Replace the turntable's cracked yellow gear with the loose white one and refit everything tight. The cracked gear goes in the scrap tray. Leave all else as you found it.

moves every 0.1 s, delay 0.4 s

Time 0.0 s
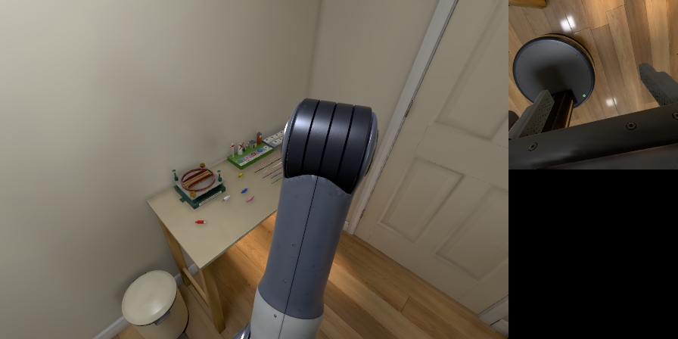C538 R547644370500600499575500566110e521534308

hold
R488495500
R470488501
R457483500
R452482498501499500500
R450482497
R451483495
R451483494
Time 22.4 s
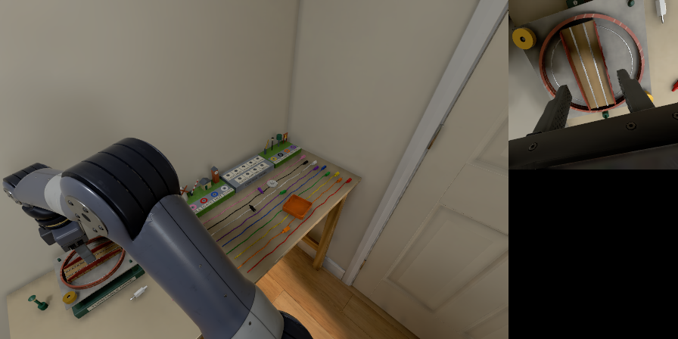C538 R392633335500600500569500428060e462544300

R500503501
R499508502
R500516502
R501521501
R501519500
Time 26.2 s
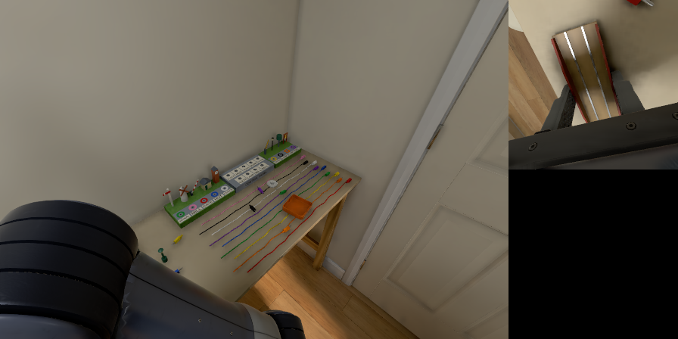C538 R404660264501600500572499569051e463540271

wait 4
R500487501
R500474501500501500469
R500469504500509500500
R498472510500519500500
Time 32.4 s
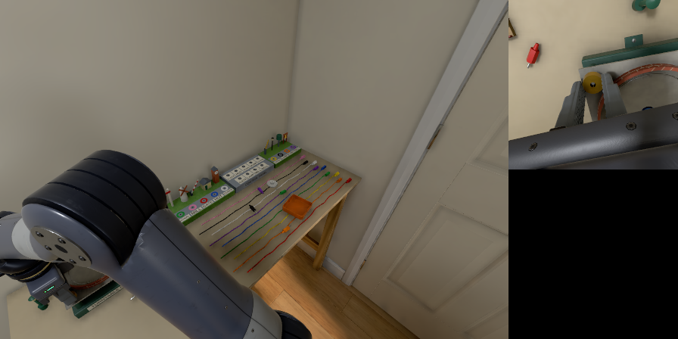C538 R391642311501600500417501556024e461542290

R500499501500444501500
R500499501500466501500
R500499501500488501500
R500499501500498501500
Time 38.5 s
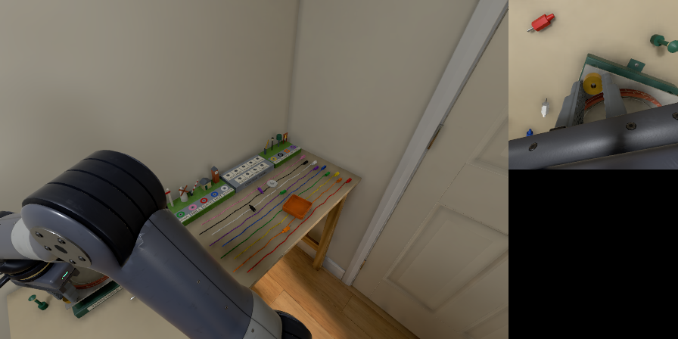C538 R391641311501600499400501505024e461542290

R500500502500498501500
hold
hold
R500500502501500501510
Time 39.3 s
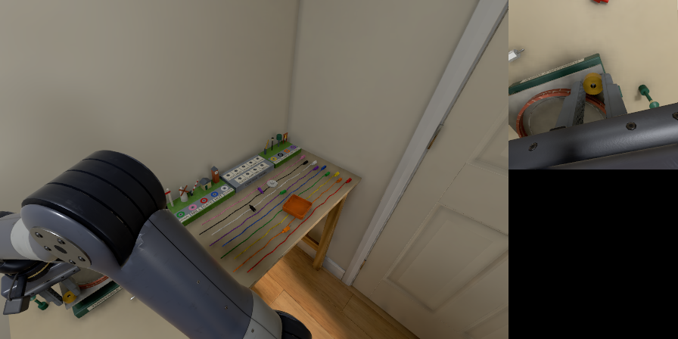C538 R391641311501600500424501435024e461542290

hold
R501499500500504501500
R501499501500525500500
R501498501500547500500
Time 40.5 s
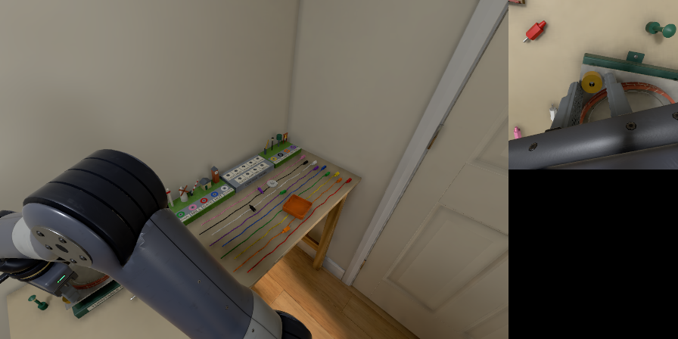C538 R391641311500600500410500543031e462542290

R501500500500559500500
R501499500499559500500
R501499500499560500500
R501499500500559500500
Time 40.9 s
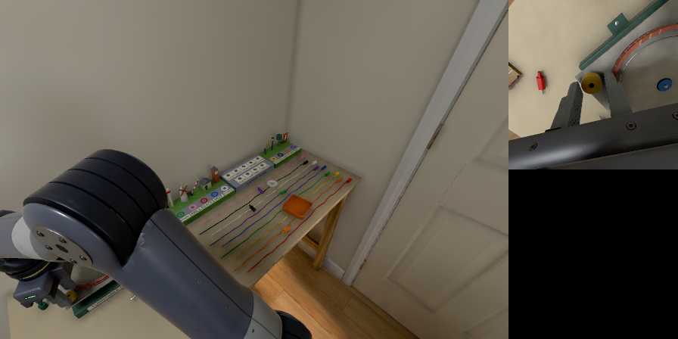C538 R391641311500600500477500597031e462542290

R501499500500559500500
R501499500499559501500
R501500501499558501500
R501500500500558500500
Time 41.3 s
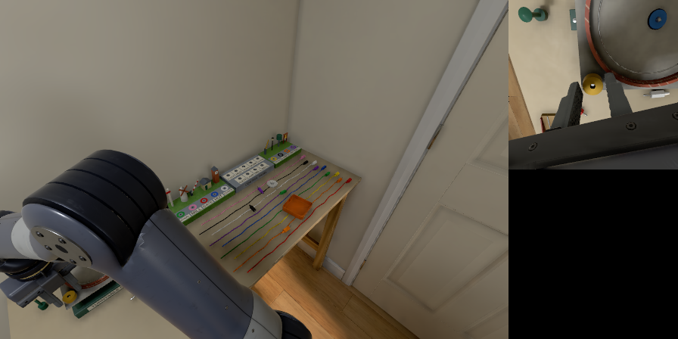C538 R391641311500600500561500579031e462542290

R501500500500558500500
R501499500499558500500
R501500500499558500500
R501500500500555500483
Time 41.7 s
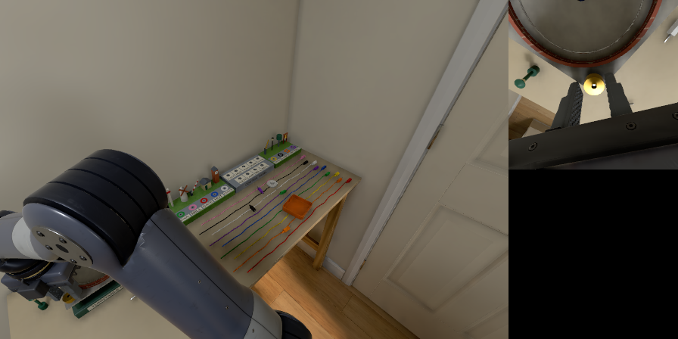C538 R391641311500600500600500502031e462542290

R501500500500534500500
hold
R499499501500502501500
R499499501500496501500
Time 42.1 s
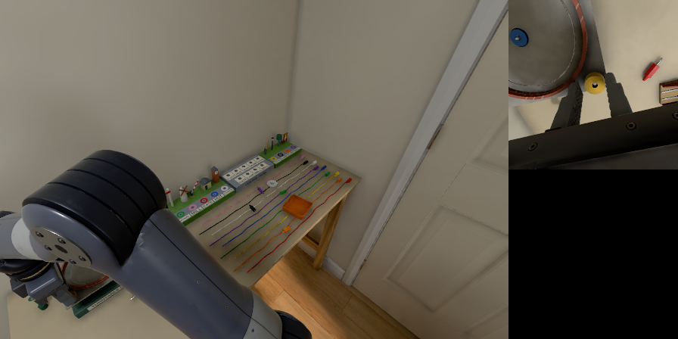C538 R390642311500600500565500424031e462542290

R499499501500475501500
R500499501501453501500
R500499501501442501500
R500499501501440501500
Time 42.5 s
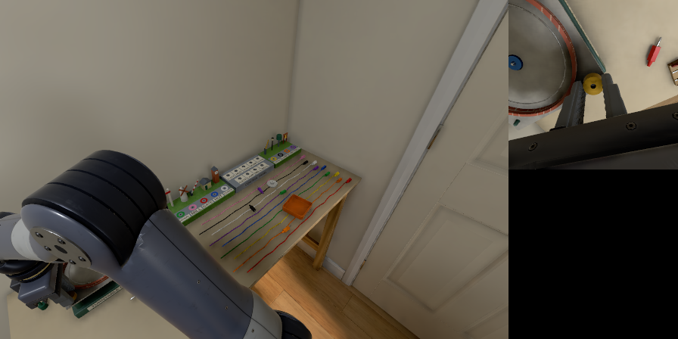C538 R391642311500600500549500413024e461542290

R500499501501441501500
R500499501501442501500
R500499501500441501500
R500499501500441501500
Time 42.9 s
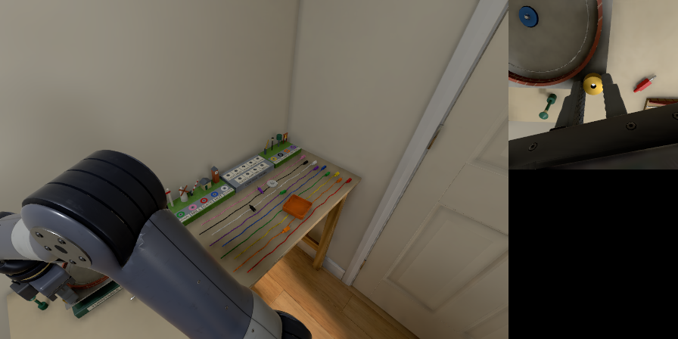C538 R391642311500600500594500465024e462542290

R500499501501442501500
R500499501501441501500
R501499501500441500500
R501500501501441500500
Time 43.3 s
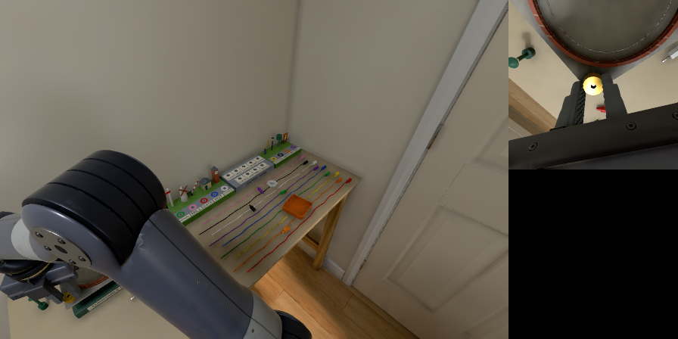C538 R391642311501600500586500550024e462542290

R501500501501441501500
R501500501501442501500
R501500501501441500500
R501500502501441500500
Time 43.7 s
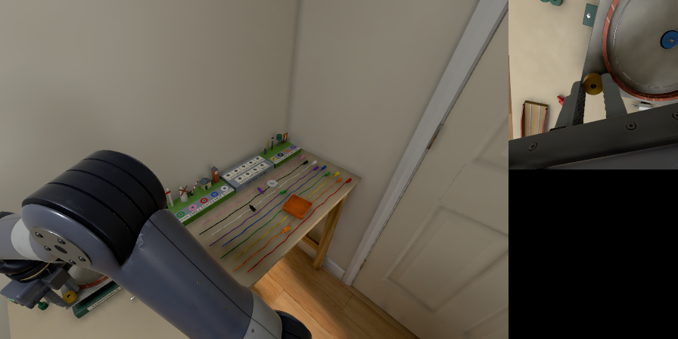C538 R391641311500600500515500599024e462542290

R501500502501442500500
R501500502501441500500
R501500502501441501500
R501500502501441501500
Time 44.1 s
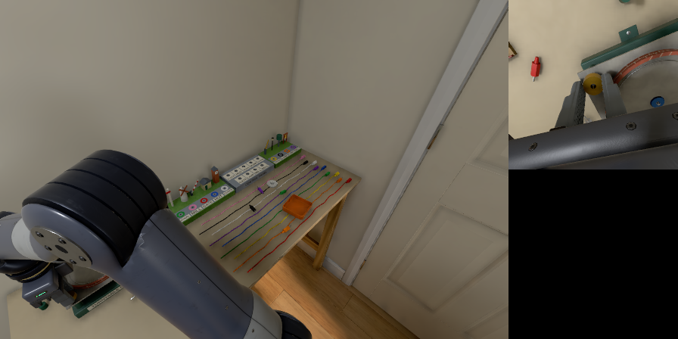C538 R391641311500600500432500573024e462542290

R501500502501442501500
R501500502501446501500
R500500502501466501500
hold
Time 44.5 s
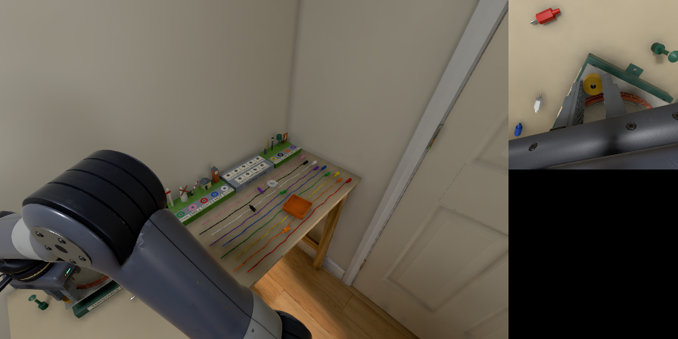C538 R391641311500600499400500493024e462542290

hold
hold
R500500502500500501510
R501500501500500501507
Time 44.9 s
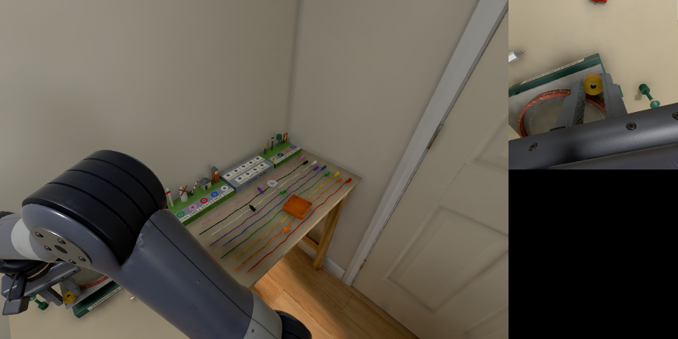C538 R391641311501600500424500436024e461542290

R501500501
hold
R501499500500514500500
R501498501500537500500
R501498501500553500500
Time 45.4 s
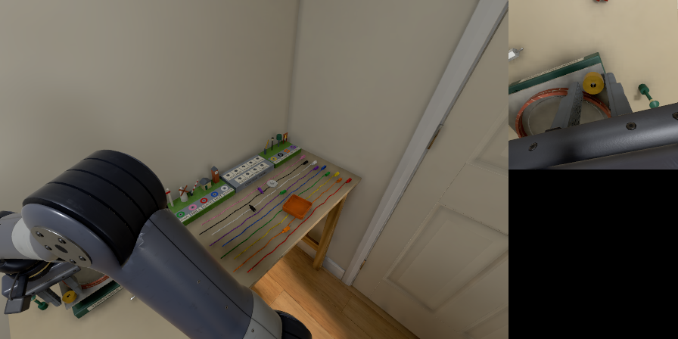C538 R391642311500600500424500435031e462542290

R501498501500558500500
R501499500500559500500
R501499500499558500500
R501499500499558500500
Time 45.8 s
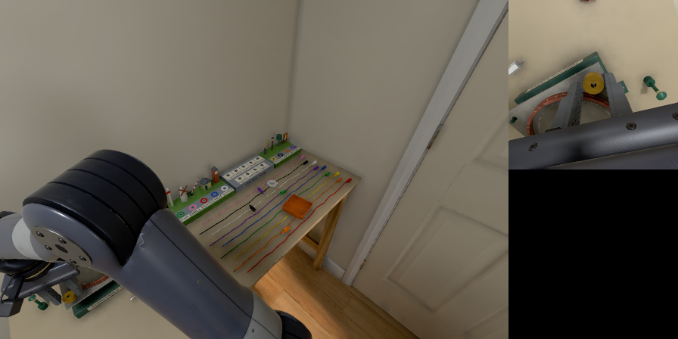C538 R391641311500600500410500457031e462542290

R501499500500558500500
R501500500500559500500
R501500500499558500500
R501499500499558500500
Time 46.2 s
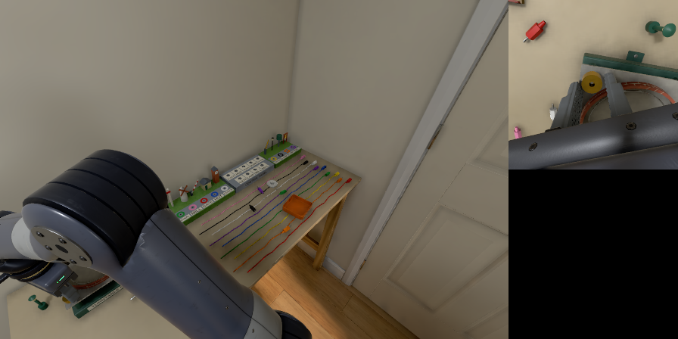C538 R391641311500600500410500543031e462542290

R501499500500558500500
R501499500500559500500
R501500500499559500500
R501499500499559501500
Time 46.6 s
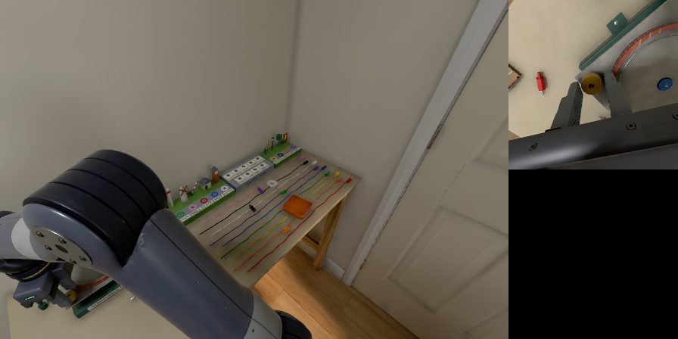C538 R391641311500600500477500597031e462542290

R501499500500559500500
R501499500500558500500
R501500500499558500500
R501499500499559500500
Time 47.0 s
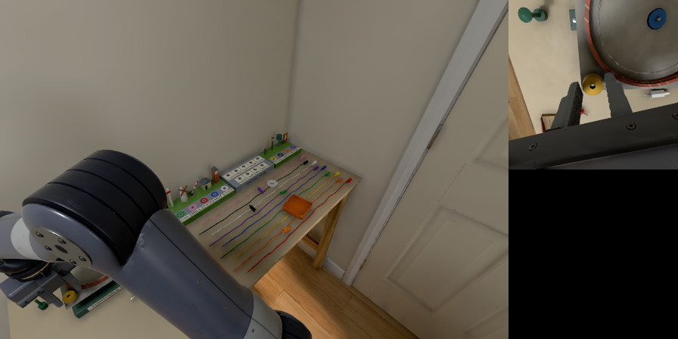C538 R391641311500600500561500579031e462542290

R501500500500558500500
R501500500500559500500
R501500500500559500500
R501500501500545501483
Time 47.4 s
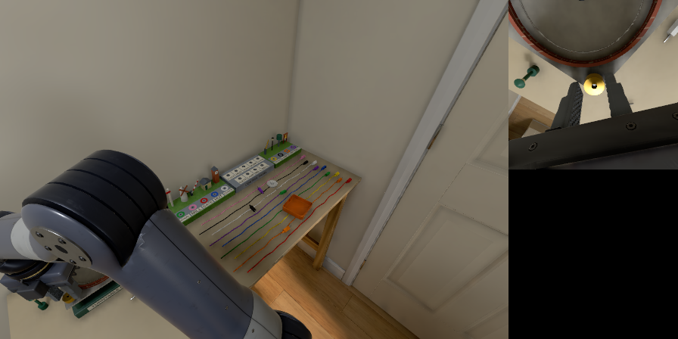C538 R391641311500600500600500502031e462542290

R501500500500521501500
hold
R500499501500500500500
R500499501500487500500
